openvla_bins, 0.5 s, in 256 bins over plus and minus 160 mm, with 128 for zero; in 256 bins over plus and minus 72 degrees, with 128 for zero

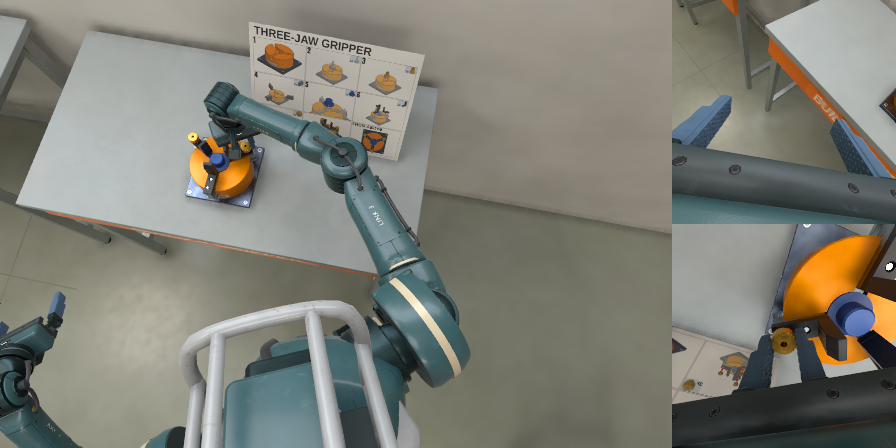R -232 -199 1054, 0 26 97, -94 34 -9, 25. L -610 179 826, -36 -45 82, 87 -48 12, 110. Base. Camera 1079, -1 -26 -97

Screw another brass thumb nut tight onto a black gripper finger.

128 128 128 129 154 224 1 128 128 128 128 128 128 255 128 128 128
